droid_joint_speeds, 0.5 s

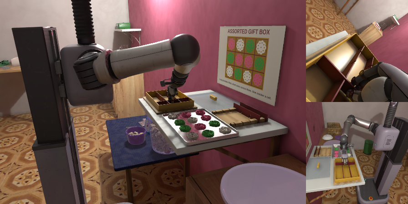R joints 105 24 64 107 -66 -29 -24, 405 113 31, 1 5 -100, -1 100 5, 0, tips 12 33 104, 20 45 105, 5 45 105, -8 35 49. Torso joints 700. Base. Camera 102 -879 382, 20 93 -32, 97 -22 -4

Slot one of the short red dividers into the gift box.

[0.00, 0.00, -0.01, 0.00, 0.00, 0.01, 0.00, 0.93, -0.001, -0.018, 0.004, 0.002, 0.016, 0.003, 0.000, 0.013, 0.003, 0.000, 0.000, 0.000, 0.000, 0.000, 0.000, 0.000]
